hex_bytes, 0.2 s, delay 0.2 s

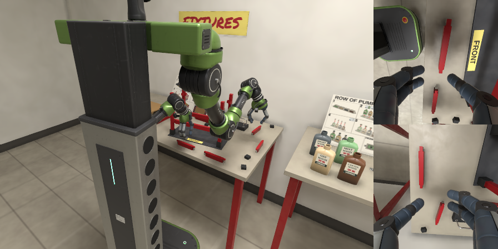R 436 566 1218, 5 99 13, -92 0 39, 40, tips 0 -29 145, 12 28 147, -12 28 147. L 12 630 1151, 11 99 -7, 58 -1 81, 40, tips 0 29 146, 12 -28 146, -12 -28 146. Base. Camera 1477, 1 44 90, 100 -1 0

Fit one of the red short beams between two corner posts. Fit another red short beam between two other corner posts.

81C79F99B805810859AEB80080080080080080080080080080B8248ED80F81E7FAAF8800800800800800800800800800800800800
